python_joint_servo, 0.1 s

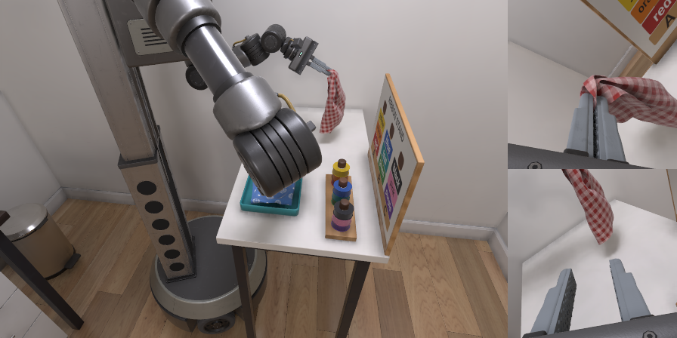R joints 37 55 -113 109 38 3 -123, 390 -175 944, 57 77 -27, 73 -63 -26, 34. L joints 4 0 -26 118 -3 -60 117, 533 35 1050, 78 -40 -48, -57 -16 -80, 2. Torso joints 908. Base. Camera 122 -893 1451, 11 77 -63, 98 -19 -6
right.servo_j([0.650, 0.957, -1.967, 1.905, 0.671, 0.055, -2.150])
right.gripper.move(0.034)
left.servo_j([0.061, 0.002, -0.455, 2.061, -0.053, -1.044, 2.048])
left.gripper.move(0.002)
torso.move(0.908)
base.move(0.000, 0.000, 0.000)

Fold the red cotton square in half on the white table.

right.servo_j([0.614, 0.905, -1.939, 1.838, 0.757, 0.133, -2.251])
left.servo_j([0.088, -0.039, -0.504, 2.095, 0.139, -1.074, 1.871])
